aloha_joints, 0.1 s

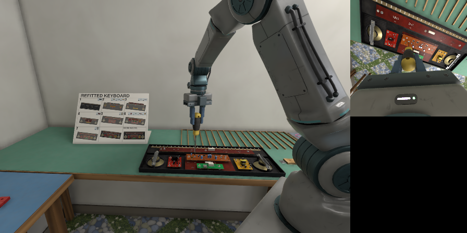R joints -39 26 -60 110 26 60 -13, 500 -62 204, -1 1 -100, -33 -94 -1, 31. Torso joints 494. Base. Camera 45 465 445, 71 -63 -30, -66 -75 1
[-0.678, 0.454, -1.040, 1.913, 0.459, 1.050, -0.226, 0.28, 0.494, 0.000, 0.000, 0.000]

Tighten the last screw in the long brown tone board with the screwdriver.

[-0.679, 0.454, -1.042, 1.917, 0.460, 1.046, -0.224, 0.20, 0.494, 0.000, 0.000, 0.000]
